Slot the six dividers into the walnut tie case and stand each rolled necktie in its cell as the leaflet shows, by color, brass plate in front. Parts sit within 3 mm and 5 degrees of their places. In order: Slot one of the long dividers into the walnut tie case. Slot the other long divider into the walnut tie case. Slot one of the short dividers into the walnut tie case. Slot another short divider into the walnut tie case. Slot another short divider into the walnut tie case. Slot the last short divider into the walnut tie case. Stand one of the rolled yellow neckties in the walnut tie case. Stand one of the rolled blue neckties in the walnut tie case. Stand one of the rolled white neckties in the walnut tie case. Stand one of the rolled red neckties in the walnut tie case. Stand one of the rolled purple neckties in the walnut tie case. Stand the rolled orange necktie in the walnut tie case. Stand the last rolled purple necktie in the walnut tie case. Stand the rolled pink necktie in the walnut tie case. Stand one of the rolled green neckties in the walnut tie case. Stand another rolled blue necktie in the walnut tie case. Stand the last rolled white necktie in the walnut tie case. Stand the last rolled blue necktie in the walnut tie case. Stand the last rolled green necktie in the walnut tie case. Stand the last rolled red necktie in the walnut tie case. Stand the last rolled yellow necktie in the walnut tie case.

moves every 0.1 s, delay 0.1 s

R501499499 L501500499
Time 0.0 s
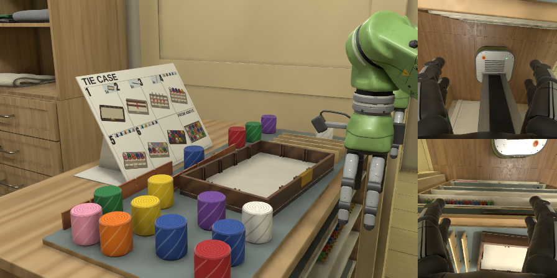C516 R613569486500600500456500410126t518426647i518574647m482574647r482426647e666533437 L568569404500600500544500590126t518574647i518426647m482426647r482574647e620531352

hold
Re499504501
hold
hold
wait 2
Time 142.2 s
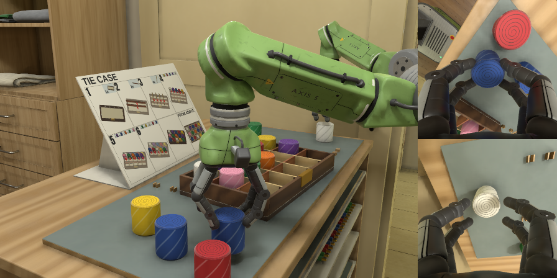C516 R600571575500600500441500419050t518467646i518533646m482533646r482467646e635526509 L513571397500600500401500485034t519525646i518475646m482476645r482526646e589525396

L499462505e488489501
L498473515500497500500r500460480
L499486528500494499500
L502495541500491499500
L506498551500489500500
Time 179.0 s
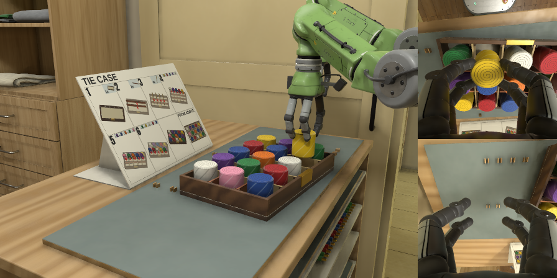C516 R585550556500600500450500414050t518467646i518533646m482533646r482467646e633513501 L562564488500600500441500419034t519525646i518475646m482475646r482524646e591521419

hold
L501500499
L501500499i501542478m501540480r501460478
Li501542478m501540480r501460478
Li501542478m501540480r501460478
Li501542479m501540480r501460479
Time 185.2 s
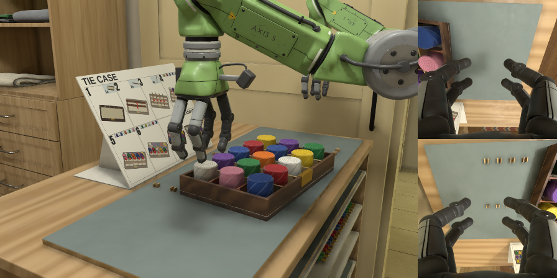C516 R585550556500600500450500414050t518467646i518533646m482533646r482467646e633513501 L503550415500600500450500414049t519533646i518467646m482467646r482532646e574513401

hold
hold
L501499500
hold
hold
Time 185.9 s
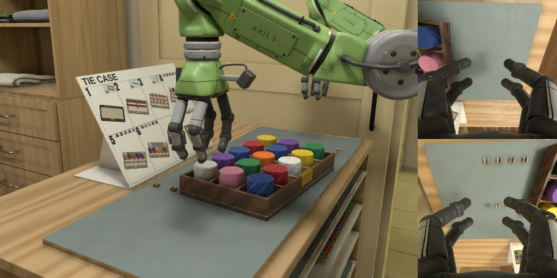C516 R585550556500600500450500414050t518467646i518533646m482533646r482467646e633513501 L503550415500600500450500414049t519533646i518467646m482467646r482532646e574513401

done
